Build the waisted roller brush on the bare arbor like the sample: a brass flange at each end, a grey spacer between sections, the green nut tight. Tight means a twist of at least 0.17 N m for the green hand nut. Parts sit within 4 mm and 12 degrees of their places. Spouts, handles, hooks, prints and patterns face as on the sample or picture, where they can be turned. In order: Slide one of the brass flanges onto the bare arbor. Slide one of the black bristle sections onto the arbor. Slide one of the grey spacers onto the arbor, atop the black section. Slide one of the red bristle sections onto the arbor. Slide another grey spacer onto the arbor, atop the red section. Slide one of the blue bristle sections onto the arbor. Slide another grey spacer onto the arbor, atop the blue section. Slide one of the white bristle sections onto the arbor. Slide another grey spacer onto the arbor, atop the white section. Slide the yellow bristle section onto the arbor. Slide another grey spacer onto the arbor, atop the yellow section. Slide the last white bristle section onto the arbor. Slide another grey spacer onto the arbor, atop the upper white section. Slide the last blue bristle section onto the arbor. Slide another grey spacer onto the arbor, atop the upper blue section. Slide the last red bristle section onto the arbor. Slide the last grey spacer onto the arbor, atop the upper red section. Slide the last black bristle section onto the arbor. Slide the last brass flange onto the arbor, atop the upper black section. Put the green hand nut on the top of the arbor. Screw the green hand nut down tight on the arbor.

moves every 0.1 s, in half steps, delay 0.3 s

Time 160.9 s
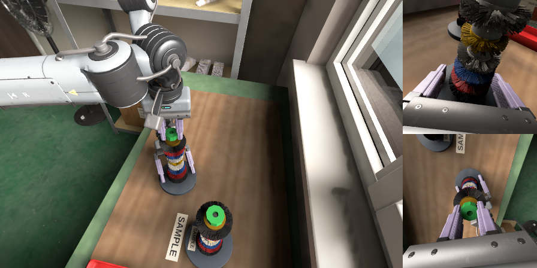C550 R485589328500600500400500502029e399540309 L486638325531545416406500466087e454539419

R496502501498610501500
R496502501500608500500
R496502501500610500500
R496502501498610501500
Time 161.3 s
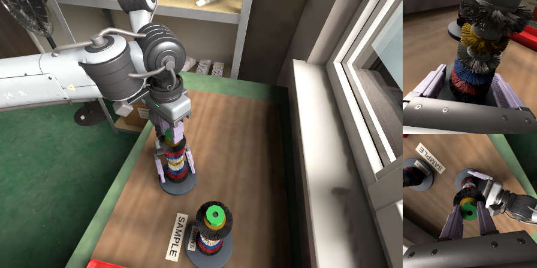C550 R485589328500600500435500576029e398540304 L487638325531545416406500466087e454539419

R496502501500608500500
R496502501500610500500
R496502501501610502500
R497502503500608500500
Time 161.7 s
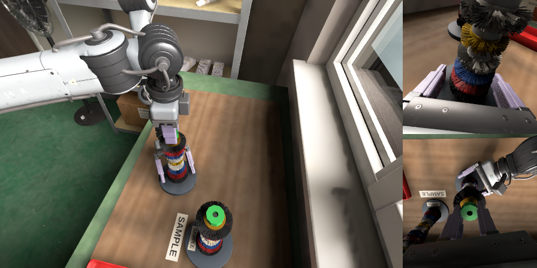C550 R485590328500600500512500599029e399540300 L487638324531545416406500466087e454539419

R497502503500610500500
R497502503500610500500
R497502503500610500500
R497502503500610500500
